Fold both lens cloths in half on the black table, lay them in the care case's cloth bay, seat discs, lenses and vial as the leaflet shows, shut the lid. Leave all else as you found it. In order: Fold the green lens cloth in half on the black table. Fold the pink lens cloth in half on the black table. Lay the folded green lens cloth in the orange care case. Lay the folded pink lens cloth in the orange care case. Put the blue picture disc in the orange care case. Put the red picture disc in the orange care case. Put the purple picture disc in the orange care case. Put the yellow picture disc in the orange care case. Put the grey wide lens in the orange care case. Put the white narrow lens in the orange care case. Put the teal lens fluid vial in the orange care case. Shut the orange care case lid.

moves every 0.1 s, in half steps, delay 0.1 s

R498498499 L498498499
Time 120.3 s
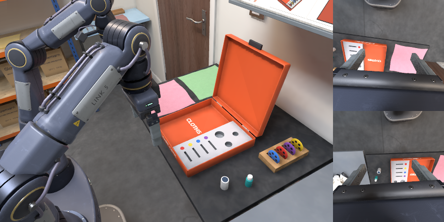C541 R478602351500600500453500588110e431575297 L450601422500600500453500588110e379575418

R498494499 L498494499
R498480499e502482501 L498480499e500482500
R497462501e500464500 L498462499e500464500
R496450500e501454503 L496450498e502454501
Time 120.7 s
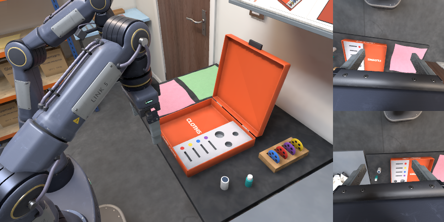C541 R478598351500600500453500588110e431571298 L450596422500600500453500588110e380571418

R496448498e503458503 L496448500e504456491
R498452499e503458503 L497452501e502458495
R498460499e500458500 L498460499e500458504
R498474499e497462497 L497474501e496462509
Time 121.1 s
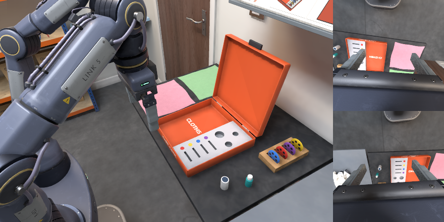C541 R478589351500600500453500588110e431564298 L450587422500600500453500588110e380564417

R498488499
L498498499
hold
hold
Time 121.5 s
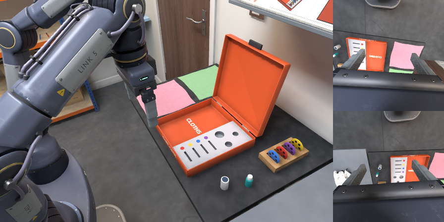C541 R478587350500600500453500588110e431559297 L450585422500600500453500588110e379559418

hold
B501501500
B507504499
B516510498
B525515498
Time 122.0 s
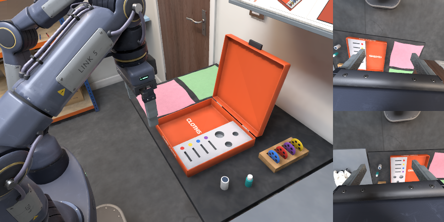C541 R479587351500600500453500588110e431560298 L450585423500600500453500588110e380559420

B534521497
B541525496
B548529495
B553532495
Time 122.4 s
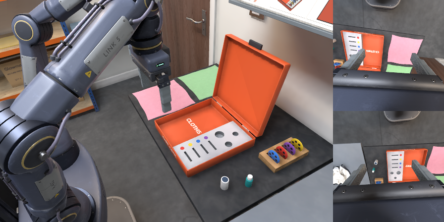C541 R487587364500600500454500589110e439560312 L459585436500600500454500589110e389560433

B556534495
B556534495
B556534494
B556534494
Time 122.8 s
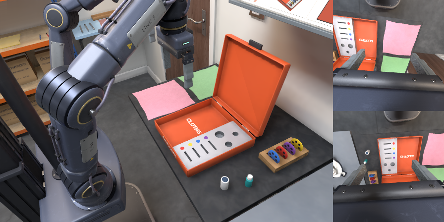C541 R503587389500600500455500589110e456560340 L477585461500600500455500589110e408559463

B553532495
B548529496
B541525496
B533520497
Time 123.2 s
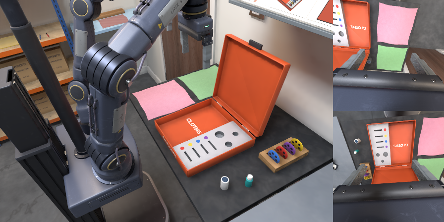C541 R517587409500600500457500590110e468560360 L492585482500600500457500590110e422559483

B524515498
B515510499
B507504499
hold
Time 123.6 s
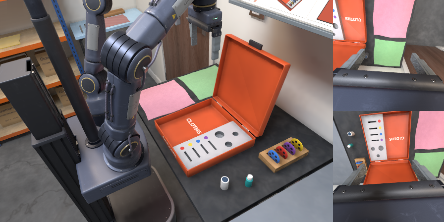C541 R523587418500600500457500590110e472559366 L498585491500600500457500590110e426559490

hold
hold
hold
hold
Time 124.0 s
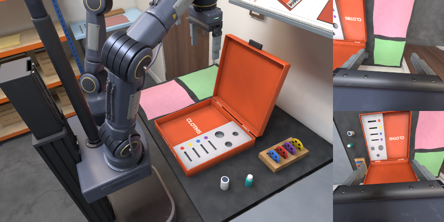C541 R523587417500600500457500590110e473560367 L498585490500600500457500590110e427559490

hold
E500502
E504519
E511546
E516571
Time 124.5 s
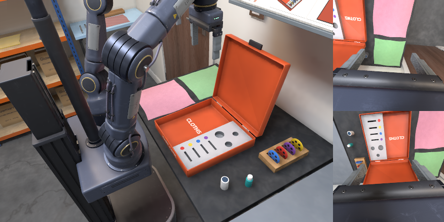C541 R523587417500600500457500590110e473560367 L498585490500600500457500590110e427559490

E518578
E514562
hold
hold
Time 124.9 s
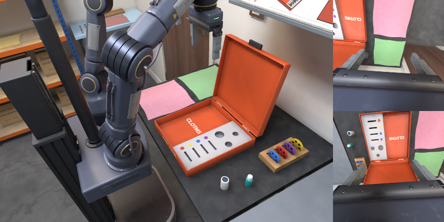C541 R523587417500600500457500590110e473560367 L498585490500600500457500590110e427559490

hold
hold
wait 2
R497500501 L497500501
R497506510501506498500 L497506505501506498500
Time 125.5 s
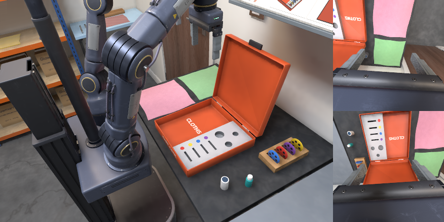C541 R523587417500600500457500590110e473560367 L498585490500600500457500590110e427559490

R498512519500514496500 L496514513502514496500
R494522530501522494500 L496522522501524494500
R494528539500528491500 L495528529501530494500
R494530544501532489500 L495532533502532492500
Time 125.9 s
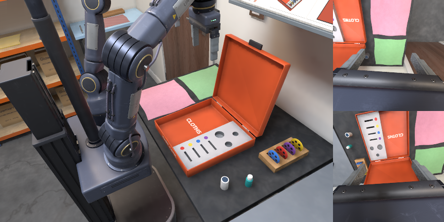C541 R523591422503600500468501595110e473559368 L498589494503600500469500595110e423559493

R494532548501534489500 L494534535502534492500
R495534547503536490500 L494534535502534492500
R495534547503534490500 L495534533502534492500
R495534547502534487500 L495536533503536490500
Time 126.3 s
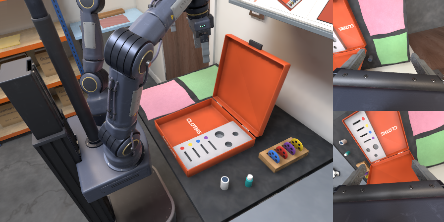C541 R522597431510600498491503600110e473559370 L497596501508600500491501600110e418559496

R495534547502534487500 L494534535503536490500
R495534547501536489500 L494534535502534492500
R495534547503536490500 L495534533502534492500
R496532545503534490500 L496534531502534492500
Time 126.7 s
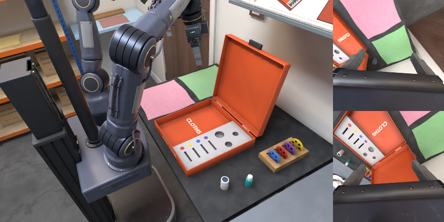C541 R522606443518598495520502598110e476559378 L497605509514599498521499598110e411559499

R494534544501534489500 L494534530502536492500
R496534545501534489500 L495534533503536490500
R497534547501534489500 L497536534503534490500
R498536546502534487500 L499538535502534492500
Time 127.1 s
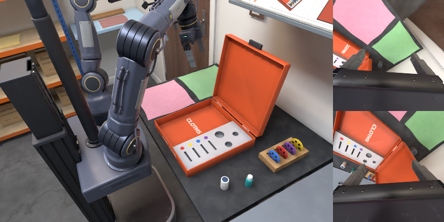C541 R521612452523597490542499591110e478560385 L496612515519598495543496590110e408559501

R502540547502534487500 L502540537502534492500
R505542549501534489500 L507542537503534490500
R511544552501534489500 L510546538503534490500
R516550554502534487500 L516552541502534492500
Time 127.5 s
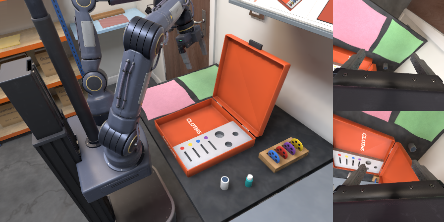C541 R522621462528595484564494577110e480563398 L497621523524597490564492576110e409560503

R522556555500534487500 L522556542503534490500
R531560555500530487500 L530560543501532489500
R538562554499526488500 L538562545500528491500
R546560551498522490500 L546562542500522491500
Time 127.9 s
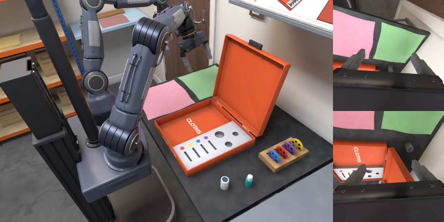C541 R528635476532591475581487557110e483573420 L503635534528595484582486556110e419565511

R552558545498516490500 L552558539500518491500
R556558540498510490500 L557558534499512493500
R560556536497506492500 L562556532498506495500
R565556531496502494500 L565554531
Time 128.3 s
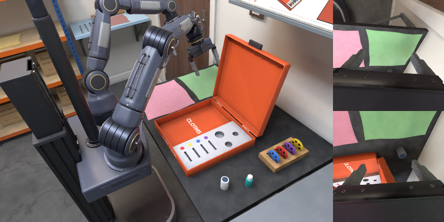C541 R538646485534589470586483548110e486583432 L513646542530593480587482547110e429572517

R563550526495500496500 L560548527500500496500
R549538519497498496500 L549538519500500496500
R532524511499498497500 L531524513499500497500
R516508503 L513508504
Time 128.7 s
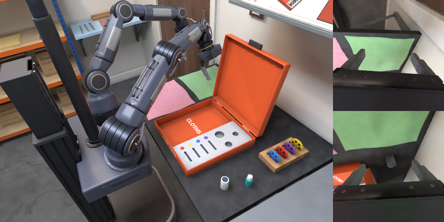C541 R552658492537587466586482548110e492603443 L527658549532592478587481546110e443584524

L504500497
L500498496
hold
hold
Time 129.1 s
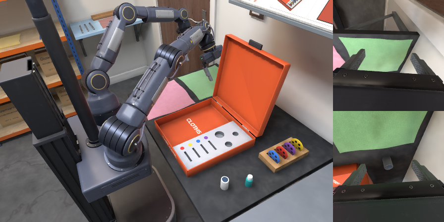C541 R553658493538586467586482548110e492604444 L528659549532592478587480546110e443585524

hold
hold
R497498496 L497496496
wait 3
R499510493502502505460 L501510489502500505460
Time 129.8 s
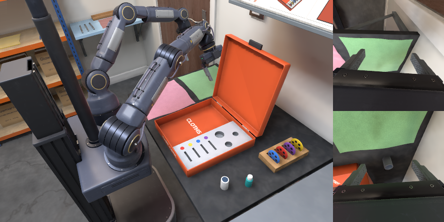C541 R553658493538586467586482548110e492604444 L528659549532592478587480546110e443585524

R499522488506504510460 L503522479506502512460
R499536484508504515460 L505536471508502515460
R497544483510504520500 L505544467511504519461
R498548481512506521462 L506548465511504523500
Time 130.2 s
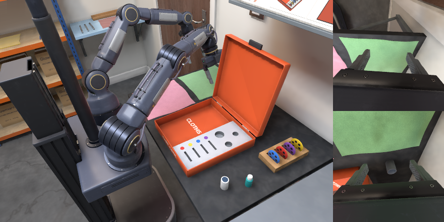C541 R553664490529591469588487546093e495604442 L529665545524595481589486544080e447585522

R500548482512506521500 L506546465511502523500
R499544484510506520500e535522479 L504544469511502519500
R497538488508504515500e530520483 L503538475508502515500
R497530492505502509500 L502530483506502510500
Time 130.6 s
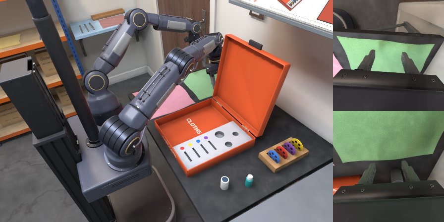C541 R553675487514596476591497541062e502606437 L530675538509599489591497541062e456589516

R498526495504502506500 L501524489504502506500
R497524496 L498524495
R499520497500500500500 L499520497
R499512497 L498512499
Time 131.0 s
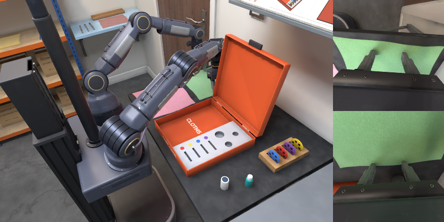C541 R553681487510597478592500540062e504609435 L531681536504599491591500540063e460593515

hold
L498506499500500500497
L498506499500500500496
L498506499500500500490
hold
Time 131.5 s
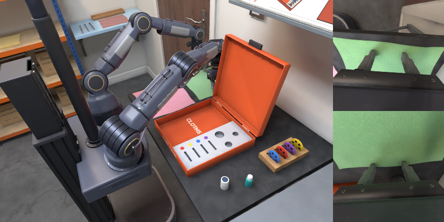C541 R553681487510597478592500540062e505609436 L531681536504599491591500540063e461593515

hold
L498506499500500500509
hold
hold
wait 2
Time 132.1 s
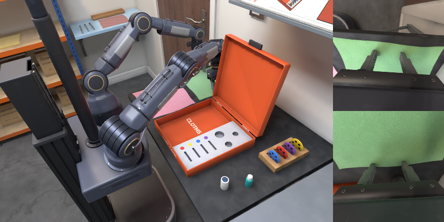C541 R553681487510597478592500540062e505609436 L531681536504599491591500540061e461593515

hold
R499504497500500500490 L496506498500500500490
R499504497500500500490 L496506498500500500490
R499504497501500498490 L496506498500500500490
L498506499498500499490
R501504498498500499490 L498506499498500499490
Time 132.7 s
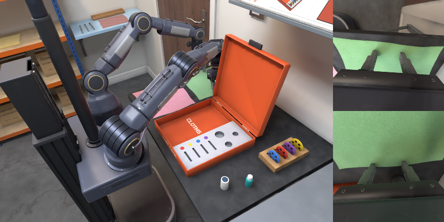C541 R553681487510597478592500540059e505609435 L531681536504600491591500540053e461593515

R501504498498500499490 L498506499500500500490
R501504498501500498490 L498506499500500500490
R499504497501498498490 L499506497500500500490
R501504498500500500490 L499506497500500500490
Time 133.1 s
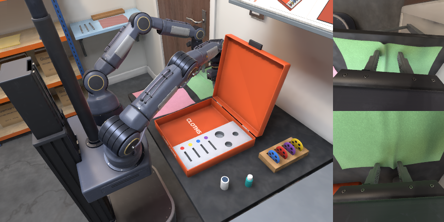C541 R553681487510597478592500540035e504609435 L531681536504599490591500540036e461593515

R501504498500500500490 L498506499500500500490
R501504498500500500490 L498506499500500500490
R499504497500500500490 L496506498500500500490
R499504497501500498490 L496506498500500500490
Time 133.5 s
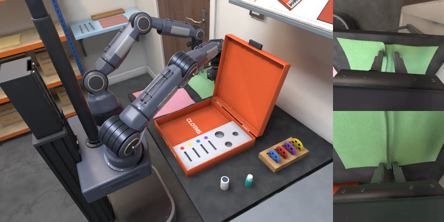C541 R553681487509597478592500540022e505609436 L531681536504599491591500540025e461593515

R499504497501500498492 L496506498500500500492
R499504497498500499494 L496506498500500500492
hold
hold
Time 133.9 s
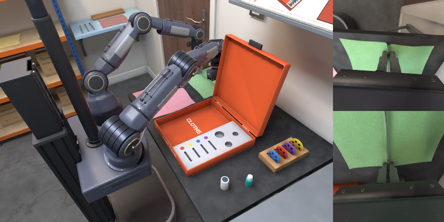C541 R553681487510597478592500540005e505609435 L531681537505599491591499540007e460593515

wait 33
R499502497 L496504498
R499500497 L496502498
R499498497 L496498498499500502495
R499496497
R501490498501500498500 L499492497501500498500
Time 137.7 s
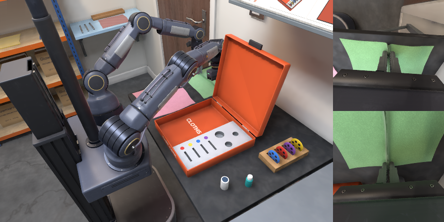C541 R553681487510597477592500540004e504609436 L531681536504599490591500541006e460593515

R501482498502498496500 L501484498502500496500
R502468501503498493500 L504466500503500493500
R507448503505496489500 L509448500505498489500
R513434506507496486500 L513432502507498486500
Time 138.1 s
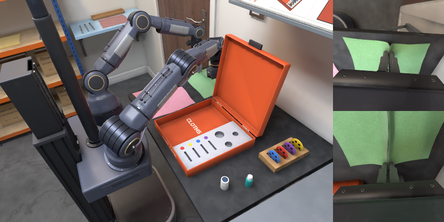C541 R554676487514597479591496541004e503604434 L532676537508599492591496541003e457589514

R518424509508496484500 L520424505508498484500
R526420510508496484500 L527420509509498482500e487474485
R531420510507496486500 L531420513508498484500e494484486
R522436509506496483500 L524436509508498484500
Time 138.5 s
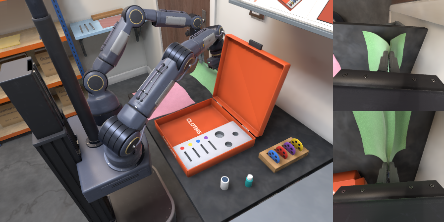C541 R558662489524596484589485543004e500599433 L536662538518598497590484542003e454584512

R504472502505496485500 L506470501507498486500
R486506493506496487500 L484504492506500487500
R470536483504498491500 L468536484504500491500
R457550479503498493500 L459552480503498490500
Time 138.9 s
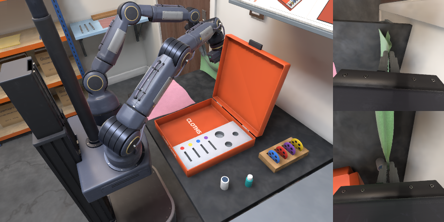C541 R560655490534593489585474545004e498592430 L537655539529596502587473541003e450579510

R452550479503498493500e488466474 L453550477503498490500
R448546475504498491500 L448544475504500491500
R446544474504498491500 L446542474504500491500
R446538474505496489500 L448538475505498489500
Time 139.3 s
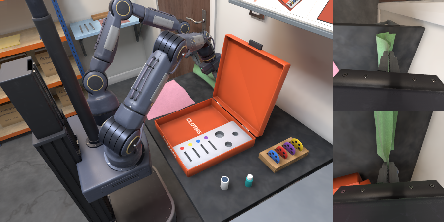C541 R550666486540591492583467545004e494583424 L528666535535594504585466541003e442573510

R448536475505496489500 L449536477505498489500
R451532477505498489500 L451532477506500487500
R455530478506498487500 L453530477506498487500
R459524480505496489500 L459524480505498489500
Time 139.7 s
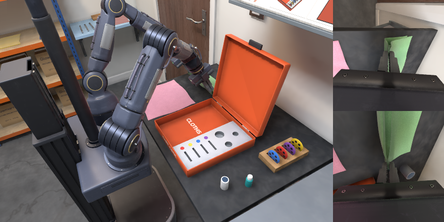C541 R539674481548588497579459546004e487577423 L517674530543590508581457541003e435569509

R462520482504496491500 L464520483504498491500
R477512489503498493500 L477512489503500493500
R489504495 L490504493
hold
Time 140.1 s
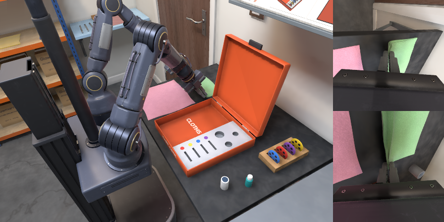C541 R531678478554584501574452546004e480574425 L510679527549586512577450540003e433567507

R499500497
L498498499
hold
hold
R499498497500500500516 L499498497501500498517
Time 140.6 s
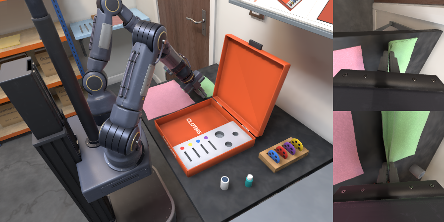C541 R531679478554584501574451546004e480574425 L509679526549586512577450540003e433567507

hold
hold
hold
hold
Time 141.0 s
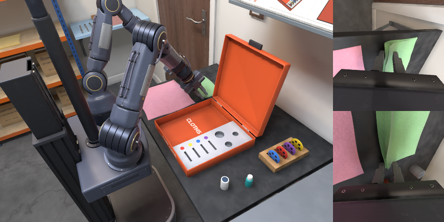C541 R531679478554584501574451546020e480574425 L509679526550586512577450540020e432567507

R496486498 L496488498
R492468498 L493470497
R486454498 L487452494499500502500
R480446495501500503500e499480464 L481444493500500504500
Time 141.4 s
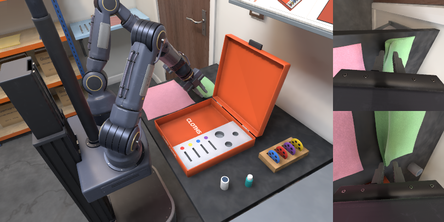C541 R530673478554584501574451546020e478571422 L508674526550586512577450540020e428565506

R464456487501502512500 L467452486499500511500
R445474476500504522500 L445474476496500518500
R429494468500504529500 L428494470494502526500
R421506462500504533500 L418506467493502532500
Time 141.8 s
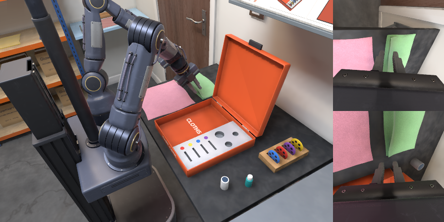C541 R519667473542591500581462544020e479567412 L497667522538592509583461540020e418561502

R417512460501504536500 L415510464492502534500
R413512460501504538500 L412512462492502534500
R414512461500504538500 L414512463493502532500
R419510461501504536500 L417512465492500531500e491494491
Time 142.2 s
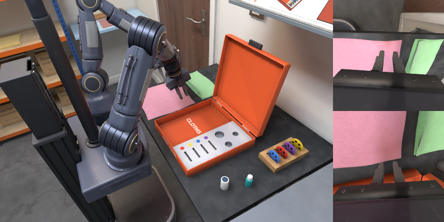C541 R503669466520598500589482542020e480565405 L481669515518598505590482541020e414560501

R435508469501504530500 L435508473494500526500
R453506477500502522500 L452504479495502520500
R473504487498502513500 L472502489497500512500
R487500494 L487502494
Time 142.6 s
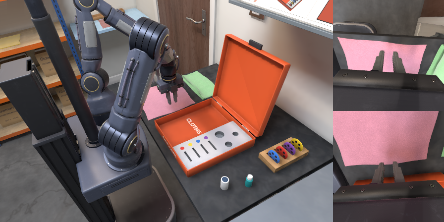C541 R490671461500600500592500540020e483564399 L468671510501600500591499541020e411559499

L497500496
hold
R501500498502500501540 L500498500500502500540
R501512498502500501540 L499510497500502500540
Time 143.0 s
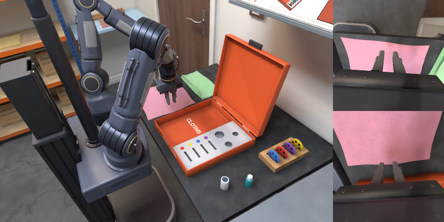C541 R490671460500600500592500540020e483564399 L468671510500600500591500541020e411559499

R499528497500498500540e515512514 L501528494500500500540
R499538497500498500540 L503536493500500500540
R501536498500500500539 L501534494500500500528
R500530500 L500530496
